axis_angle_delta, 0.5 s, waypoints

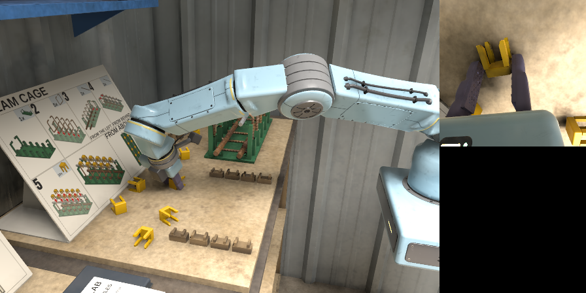R 679 142 32, -16 -39 -91, -92 38 -1, 37. Base. Camera 376 880 468, 24 -89 -39, -97 -26 0

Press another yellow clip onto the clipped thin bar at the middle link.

position: 0.0 0.1 0.1; rotation: 0.24 -0.28 0.93 0.6; gripper: 0.1
base: 0.0 0.0 0.0
